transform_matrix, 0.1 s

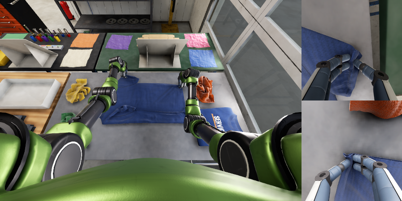R 665 -265 818, 1 0 -100, -97 -26 -1, 5, tips 0 -12 145, 12 11 146, -12 10 146. L 780 239 818, 1 0 -100, 96 -27 0, 7, tips 0 12 146, 12 -12 147, -12 -12 147. Base. Head 0 62. Camera 97 0 1598, 47 0 -88, 0 -100 0
right matrix: 0.256 -0.967 0.005 0.665 -0.967 -0.256 0.001 -0.265 0.001 -0.005 -1.000 0.818; gripper: 0.005; thumb: 0.000 -0.012 0.145; index: 0.012 0.011 0.146; middle: -0.012 0.010 0.146
left matrix: 0.267 0.964 0.006 0.780 0.964 -0.267 0.005 0.239 0.006 0.004 -1.000 0.818; gripper: 0.007; thumb: 0.000 0.012 0.146; index: 0.012 -0.012 0.147; middle: -0.012 -0.012 0.147
base: 0.000 0.000 0.000
head: 0.000 1.083

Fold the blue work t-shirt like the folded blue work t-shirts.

right matrix: 0.256 -0.967 0.001 0.661 -0.967 -0.256 0.001 -0.266 0.000 -0.002 -1.000 0.814; gripper: 0.001; thumb: 0.000 -0.007 0.145; index: 0.012 0.008 0.146; middle: -0.012 0.006 0.146
left matrix: 0.267 0.964 -0.003 0.775 0.964 -0.267 0.005 0.240 0.004 -0.004 -1.000 0.814; gripper: 0.000; thumb: 0.000 0.007 0.146; index: 0.012 -0.007 0.147; middle: -0.012 -0.007 0.147
head: 0.002 1.083
